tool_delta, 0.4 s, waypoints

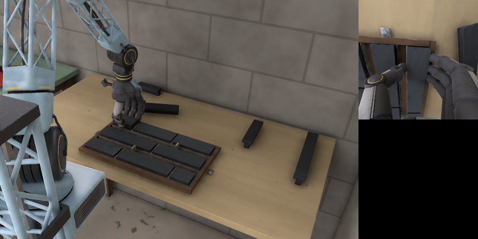R -185 784 1214, 1 100 4, 44 -4 90, 49, tips 0 -38 176, 30 35 178, 0 34 178, -30 33 178. Base. Camera 836, 1 54 84, 100 -2 0

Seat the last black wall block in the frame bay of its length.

R500500507500500500485t500522494i500489498m500488497r500488497 B500500500
